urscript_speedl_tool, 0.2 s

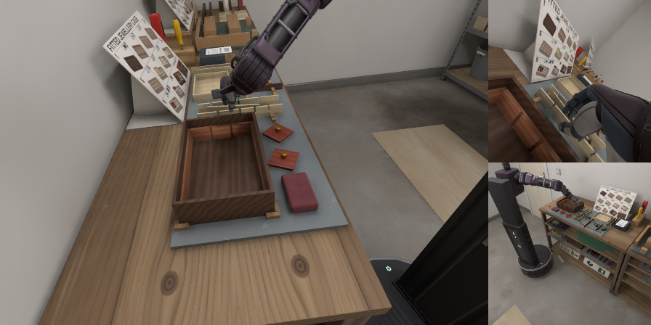R -67 348 616, -13 96 24, -36 -27 89, 13, tips 12 26 105, 20 52 105, 6 52 105, -8 34 55, -18 33 50. Base. Camera 1319, -5 68 73, 100 7 0

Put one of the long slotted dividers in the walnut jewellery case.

speedl(in_tool([-0.042, 0.129, 0.047, -0.23, -0.28, 0.66]), a=5)
rq_move(213)
set_thumb([0.000, 0.000, 0.000])
set_index([0.000, 0.000, 0.000])
set_middle([0.000, 0.000, 0.000])
set_ring([0.000, 0.000, 0.000])
set_little([0.000, 0.000, 0.000])
set_base([0.000, 0.000, 0.00])
